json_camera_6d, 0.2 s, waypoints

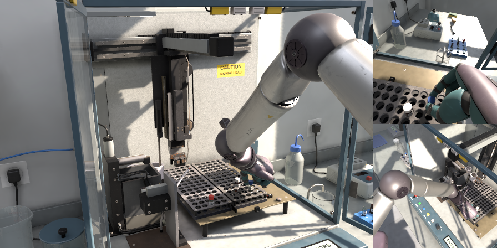R 189 168 976, -11 69 71, 96 -10 25, 3, tips 15 34 124, 16 59 126, 6 44 65, -10 41 57, -21 40 52. Camera 496, -3 -96 -28
{"arm": {"position": [0.189, 0.168, 0.976], "rotation": [-0.239, -0.714, 0.658, 0.964, -0.097, 0.246], "gripper": 0.003, "thumb": [0.015, 0.034, 0.124], "index": [0.016, 0.059, 0.126], "middle": [0.006, 0.044, 0.065], "ring": [-0.010, 0.041, 0.057], "little": [-0.021, 0.040, 0.052]}}

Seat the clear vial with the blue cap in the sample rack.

{"arm": {"position": [0.179, 0.139, 0.968], "rotation": [-0.237, -0.715, 0.658, 0.965, -0.094, 0.245], "gripper": 0.000, "thumb": [0.016, 0.044, 0.122], "index": [0.017, 0.050, 0.123], "middle": [0.006, 0.044, 0.064], "ring": [-0.010, 0.041, 0.058], "little": [-0.021, 0.041, 0.051]}}
